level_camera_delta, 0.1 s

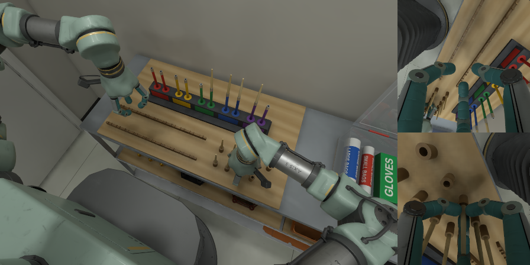R 114 718 224, 0 100 0, -100 0 -9, 7, tips 0 -12 131, 10 6 131, -9 5 131. L -221 534 377, 0 100 0, -58 0 81, 30, tips 0 23 146, 20 -12 147, -20 -12 147. Base. Camera 1565, -3 89 46, 100 4 0

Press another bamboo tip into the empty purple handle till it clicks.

R500502500500500500496t500502499i497498498m503498498 L500500500500500500501i500500500m500501500 B500500500
